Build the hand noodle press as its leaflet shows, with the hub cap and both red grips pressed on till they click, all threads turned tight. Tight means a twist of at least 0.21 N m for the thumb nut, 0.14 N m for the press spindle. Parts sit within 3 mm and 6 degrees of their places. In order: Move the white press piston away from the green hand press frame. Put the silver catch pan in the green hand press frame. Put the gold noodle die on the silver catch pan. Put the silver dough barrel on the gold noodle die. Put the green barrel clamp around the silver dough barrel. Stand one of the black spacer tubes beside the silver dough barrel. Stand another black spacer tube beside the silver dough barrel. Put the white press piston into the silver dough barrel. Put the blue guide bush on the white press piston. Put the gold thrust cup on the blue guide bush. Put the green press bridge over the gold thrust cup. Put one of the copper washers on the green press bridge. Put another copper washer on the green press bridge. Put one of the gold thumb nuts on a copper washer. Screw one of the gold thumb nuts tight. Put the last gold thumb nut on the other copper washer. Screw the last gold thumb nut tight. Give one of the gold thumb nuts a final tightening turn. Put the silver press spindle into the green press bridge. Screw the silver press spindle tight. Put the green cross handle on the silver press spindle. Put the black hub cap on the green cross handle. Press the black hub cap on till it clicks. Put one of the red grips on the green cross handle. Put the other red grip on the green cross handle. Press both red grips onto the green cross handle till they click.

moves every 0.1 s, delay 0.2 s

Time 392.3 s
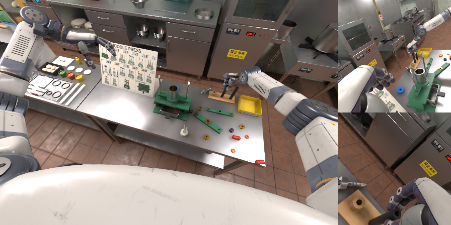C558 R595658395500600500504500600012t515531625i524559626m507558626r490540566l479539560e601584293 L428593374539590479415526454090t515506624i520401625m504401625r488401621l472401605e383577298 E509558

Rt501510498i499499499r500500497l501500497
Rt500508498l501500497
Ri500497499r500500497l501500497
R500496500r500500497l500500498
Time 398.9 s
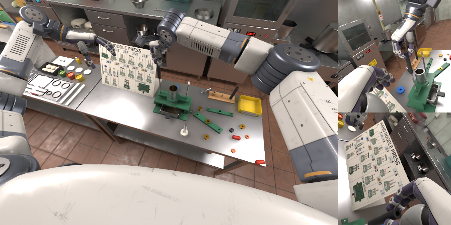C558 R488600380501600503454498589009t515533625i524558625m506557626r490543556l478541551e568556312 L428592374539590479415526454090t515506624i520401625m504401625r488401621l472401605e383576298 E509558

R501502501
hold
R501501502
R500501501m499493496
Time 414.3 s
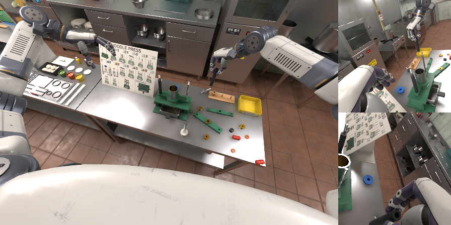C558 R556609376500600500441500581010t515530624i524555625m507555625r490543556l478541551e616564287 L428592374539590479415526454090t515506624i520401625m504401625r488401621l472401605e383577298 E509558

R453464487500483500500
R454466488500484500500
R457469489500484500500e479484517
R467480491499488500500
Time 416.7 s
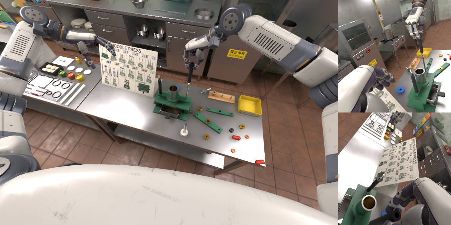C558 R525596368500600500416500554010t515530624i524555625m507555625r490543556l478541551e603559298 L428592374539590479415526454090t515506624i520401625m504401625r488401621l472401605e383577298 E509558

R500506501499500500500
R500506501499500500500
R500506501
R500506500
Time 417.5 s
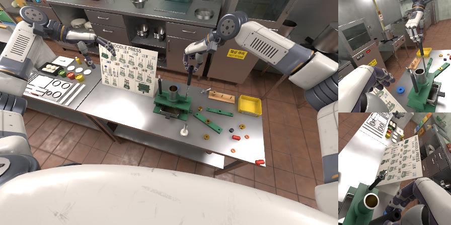C558 R525601368500600498416501554010t515530624i524555625m507555625r490543556l478541551e602561299 L428592374539590479415526454090t515506624i520401625m504401625r488401621l472401605e383577298 E509558

Rt500509498
hold
hold
R500505500t500511497i498495498m499494498
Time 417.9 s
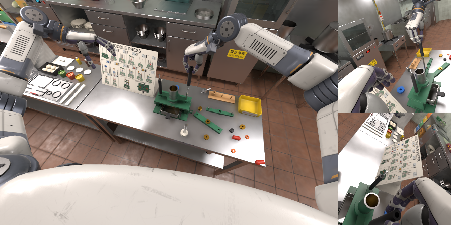C558 R525601368499600498416501554009t515530624i524555625m507555625r490543556l478541551e602562299 L428592374539590479415526454090t515506624i520401625m504401625r488401621l472401605e383577298 E509558

R500512500t501520493i497490496m499490495r500500501l501500501
R500521500t502527489i497487494m499487493l501500500
R500525500
R500529500i497486494r499500499
R500529500m499486493e499512498
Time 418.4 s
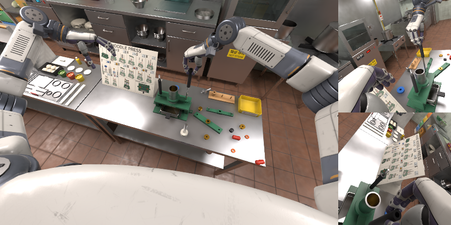C558 R525606368499600498416500554008t515532624i524554625m506555625r490543557l479541552e602565298 L428592374539590479415526454090t515506624i520401625m504401625r488401621l472401605e383577298 E509558

R500530499m499486492e499509499
R500529499e498511499
R500529499m496487493l500501500
R501529499t505527489i497487494m495486492
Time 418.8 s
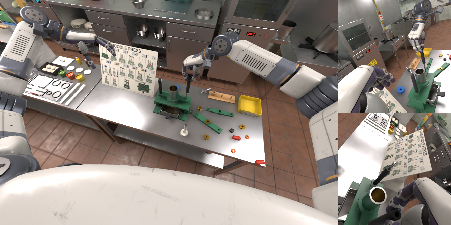C558 R525616369499600498416500554009t514531624i523555625m509555626r490543556l479541551e602568298 L428593374539590479415526454090t515506624i520401625m504401625r488401621l472401605e383577298 E509558

R501527500
R500523500
R500517501
R500511500t503519494i499490496m502491495r500501499l500500499
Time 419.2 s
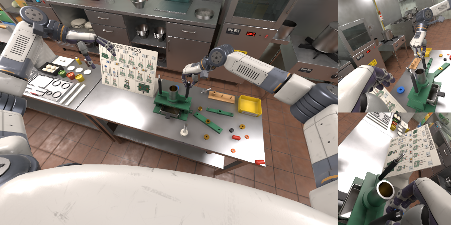C558 R525628368499600498416500554007t514532623i522554625m504554624r489543556l478542551e600575297 L428592374539590479415526454090t515506624i520401625m504401625r488401621l472401605e383577298 E509558

Rt502518494
R500502500m501492496
hold
hold
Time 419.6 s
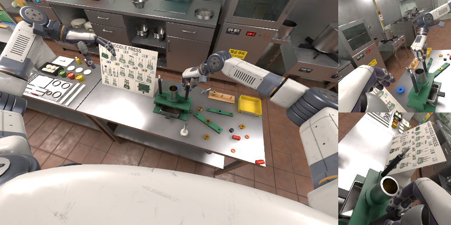C558 R526632368499600498416500554008t515531624i524555625m506554624r490543555l478542550e600576296 L428592374539590479415526454090t515506624i520401625m504401625r488401621l472401605e383577298 E509558

hold
Rt500509498i499495499m500495498
Rt500499500i500499500m501500500
Rt500498500i500502500m500502500
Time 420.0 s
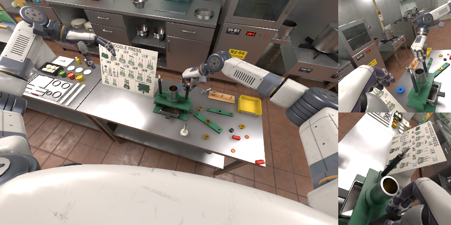C558 R526632368499600498416500554008t515532624i524555625m505554625r490543555l478542550e600576296 L428592374539590479415526454090t515506624i520401625m504401625r488401621l472401605e383577298 E509558

Rt500497500i500504500m500504500
Rt500492500i502515501m499513500r500499502l500499501
Ri500513499m500513500r501497504l501498505
Rt500497500i499508499m501509500r500499504l501498504
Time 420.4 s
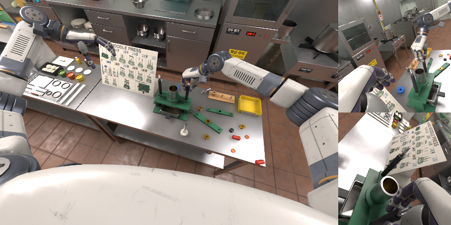C558 R525632368499600498416501554014t515528624i524558626m505557625r490543555l478542550e600576296 L428592374539590479415526454090t515506624i520401625m504401625r488401621l472401605e383577298 E509558

Rt500502500r500499507l501498505
R500497500r500499505l500500503
R500490500r500499505l500500503
R500477499r500500502
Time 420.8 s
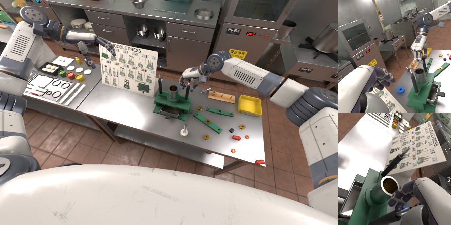C558 R526632368500600498416501554030t515524624i523569625m506569625r490541562l478539556e600576296 L428592374539590479415526454090t515506624i520401625m504401625r488401621l472401605e383577298 E509558

R500462497r500500502l501500502e507479502
R499465485t500499500
R498486466
R497511449i500501500m500501500l500499501
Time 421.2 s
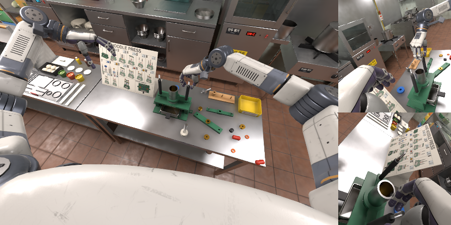C558 R525622368499600499416500554029t515525624i523569625m506569625r490540566l478540559e603570296 L428592374539590479415526454090t515506624i520401625m504401625r488401621l472401605e383577298 E509558

R498524443500500500500
R498528442t500499500m500501500
R497528443e520512477
R496528445500500500500t500499500i500501500m500501500e517513478
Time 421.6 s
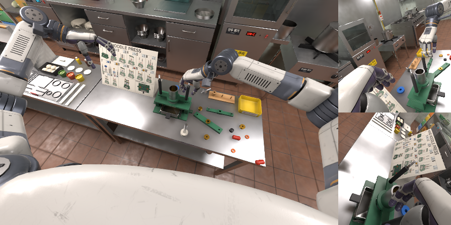C558 R524625350500600499416500554030t515524624i523570625m506569625r490540566l478539560e612574288 L428592374539590479415526454090t515506624i520401625m504401625r488401621l472401605e383577298 E509558

R496527450e513514480
R497526461e509515484
R499522477
R500516491500500499500
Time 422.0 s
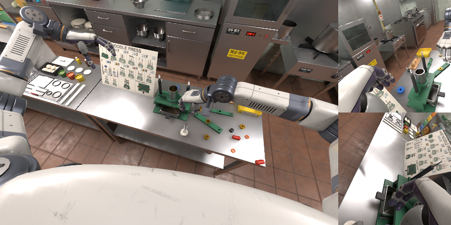C558 R523636329500600499416500554032t515523624i523570625m506570625r490540566l478539560e617579280 L428593374539590479415526454090t515506624i520401625m504401625r488401621l472401605e383577298 E509558

R500508498
hold
hold
R500500500
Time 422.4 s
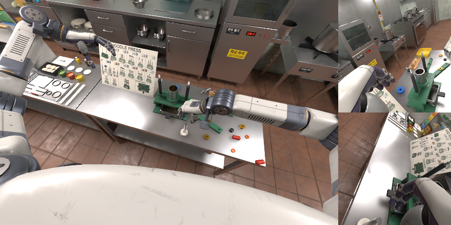C558 R523641325501600500416501554032t515523624i523571625m506571625r490540566l478539560e617581279 L428592374539590479415526454090t515506624i520401625m504401625r488401621l472401605e383576298 E509558

R500501500
R500505501
R500511501
R500520500501499501500
R500527500
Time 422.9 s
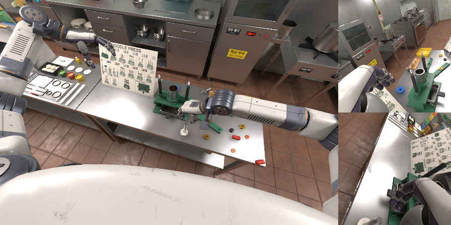C558 R523642326501600499416501554032t515523624i523571625m506571625r490540566l478539560e617582279 L428592374539590479415526454090t515506624i520401625m504401625r488401621l472401605e383576298 E509558

R501530500
R500528501
R500522500
R500517500
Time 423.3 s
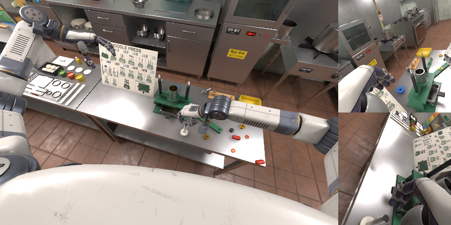C558 R523652326500600500415500553032t515523624i523571625m506571625r490540566l478539560e616587278 L428592374539590479415526454090t515506624i520401625m504401625r488401621l472401605e383576298 E509558

R500509500
hold
hold
hold
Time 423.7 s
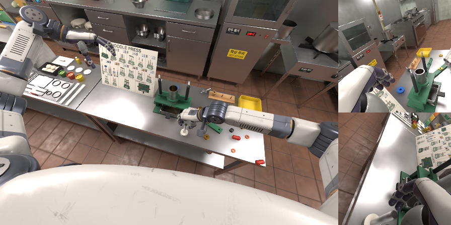C558 R523657326500600500415500553032t515523624i523571625m506571625r490540566l478539560e615589277 L428592374539590479415526454090t515506624i520401625m504401625r488401621l472401605e383576298 E509558

Rt500504500i500496500m500496500
hold
Rt500504500m500496500
Rt500503500i500496500m500496500
Rt500503500m500496500
Rt500503500i500496500m500496500
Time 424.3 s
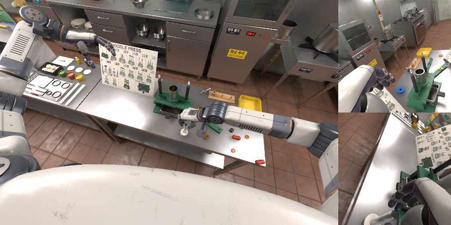C558 R523657326500600500415500553024t515527624i523567625m506566625r490540566l478539560e615589277 L428592374539590479415526454090t515506624i520401625m504401625r488401621l472401605e383576298 E509558

Rt500503500i500496500m500496500
Rt500503500i500496500m500496500
Rt500503500i500496500m500495500
Rt500504500i500496500m500495500
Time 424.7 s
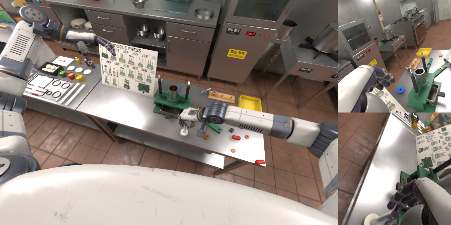C558 R523657326500600500415500553015t515531624i523562625m506561625r490540566l478539560e615589277 L428592374539590479415526454090t515506624i520401625m504401625r488401621l472401605e383576298 E509558

Rt500501500i500496500m500495500
Rt500499500i500496500m501500500
Rt500504499i500499500m500498499
Rt501511497i499498499m500497498r500500498l501501498
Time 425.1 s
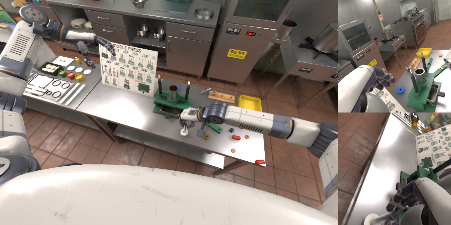C558 R523657326500600500415500553010t515532625i524558625m506557626r490540566l478539560e615589277 L428592374539590479415526454090t515506624i520401625m504401625r488401621l472401605e383576298 E509558

Rt501514496i499496498m499495497r500500497
Rt501510497i499496498m500495498l501501497
Rt501510497i499495498r500500497
Rr500500497l500500498
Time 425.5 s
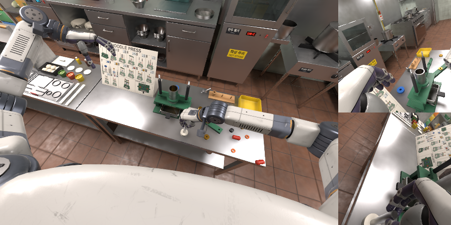C558 R523657326500600500415500553008t515534624i524558625m506557625r490540563l479540557e615589277 L428592374539590479415526454090t515506624i520401625m504401625r488401621l472401605e383576298 E509558

R500497500r500500497l500500498
R500490500
R499478502500501500500r500500497l500501498
R498463505m499494497l500501498e504481507
R497450509500501500500t501511497r500501497l500501498e504475511
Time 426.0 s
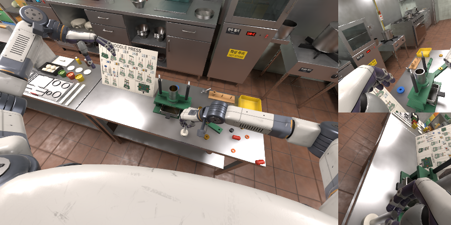C558 R523655326500600500415500553009t515534624i524558625m507557625r490540560l479540555e615587277 L428592374539590479415526454090t515506624i520401625m504401625r488401621l472401605e383576298 E509558

R496442512500502500500t501512496i499494498m499493497l500501498e503472513
R496439513t501514496i499493498l500501498e501473513
R496438513500502500500r500501499e499470514
R496439513500502500500m500493497
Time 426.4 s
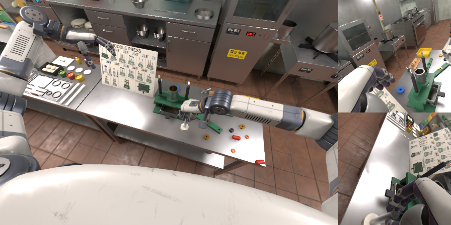C558 R522637329500600501416499555008t515534624i524558625m506556625r490541557l478541552e617578282 L428592374539590479415526454090t515506624i520401625m504401625r488401621l472401605e383576298 E509558

R495439514500502500500r499501499
R493441517499503500500
R492443522499504500500
R490451529500505500500
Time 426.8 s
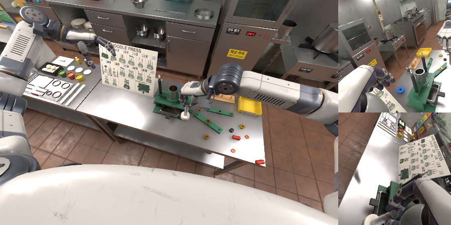C558 R521617334500600501418499557008t515534624i524557625m506557625r490542556l478542551e616570286 L428592374539590479415526454090t515506624i520401625m504401625r488401621l472401605e383577298 E509558

R488463537500506500500e478478522
R487477539500506500500
R487489539500506500500
R487499540500506500500
